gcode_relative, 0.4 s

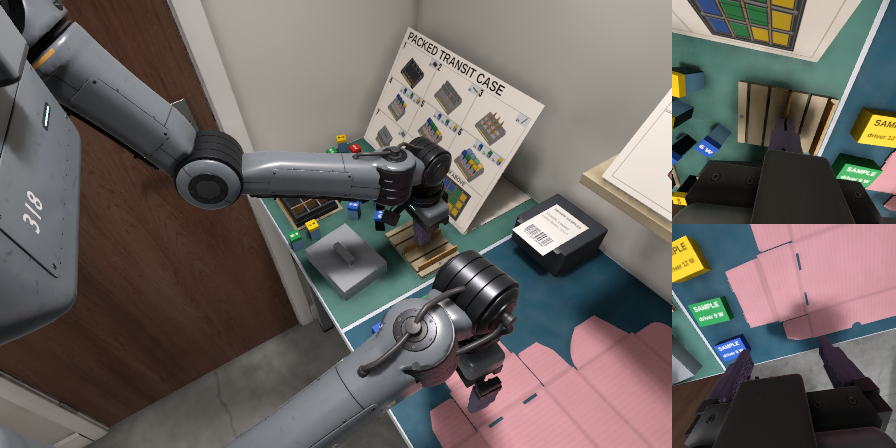R 414 -168 134, 0 0 -100, 0 -100 0, 94. L 531 131 36, 0 0 -100, 11 -99 0, 2. Base. Camera 239 -351 739, 15 64 -75, 92 -37 -13

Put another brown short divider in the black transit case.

T2 G91 G1 X-1.3 Y2.3 Z40.3 A0.0 B0.0 C0.0 S0.0
